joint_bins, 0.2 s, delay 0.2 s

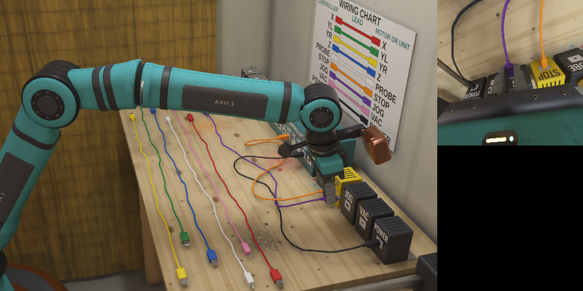R joints 13 26 70 2 73 -12, 933 -202 920, 19 -1 -98, 3 100 -1, 16. Camera 518 -1137 1587, 15 87 -48, 99 -17 0

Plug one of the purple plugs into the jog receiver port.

128 129 129 128 126 128 0
